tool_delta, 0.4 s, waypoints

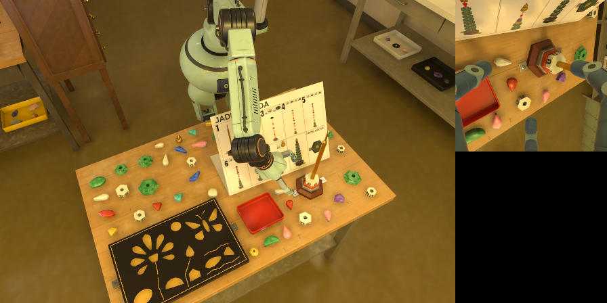R 167 897 586, 48 85 22, 86 -42 -29, 105, tips 0 -61 146, 53 30 147, -52 30 146. Base. Camera 1029, -1 79 61, 100 2 0

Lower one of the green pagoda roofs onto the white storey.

R448386419515487502501t500500500i500500500m499501500 B500500500
